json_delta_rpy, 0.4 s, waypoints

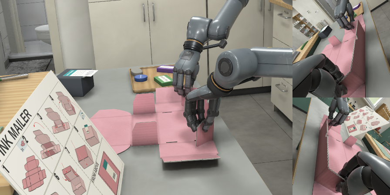R 416 -145 838, 9 1 -100, 55 84 6, 0, tips 15 41 123, 24 53 124, 6 55 125, -13 49 121. L 413 130 841, 9 0 -100, -56 82 -5, 0, tips 16 -40 123, 24 -54 124, 6 -53 124, -13 -50 121. Base. Camera 586 1177 1321, -2 -94 -35, -100 5 -7

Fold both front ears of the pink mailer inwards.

{"right": {"position": {"x": 6.8, "y": 20.4, "z": -0.6}, "rotation": {"roll": -1.1, "pitch": 1.6, "yaw": 22.5}, "thumb": {"thumb_x": 6.4, "thumb_y": 30.2, "thumb_z": -15.0}, "index": {"index_x": -1.0, "index_y": -15.0, "index_z": -7.0}, "middle": {"middle_x": 0.0, "middle_y": -15.0, "middle_z": -8.0}, "ring": {"ring_x": -0.3, "ring_y": -0.1, "ring_z": 0.0}}, "left": {"position": {"x": 6.8, "y": -13.9, "z": -1.4}, "rotation": {"roll": 1.6, "pitch": 1.7, "yaw": -22.6}, "thumb": {"thumb_x": 5.0, "thumb_y": -30.8, "thumb_z": -15.9}, "index": {"index_x": -0.9, "index_y": 17.5, "index_z": -8.2}, "middle": {"middle_x": 0.0, "middle_y": 8.8, "middle_z": -4.4}, "ring": {"ring_x": 0.0, "ring_y": 5.8, "ring_z": -2.9}}}
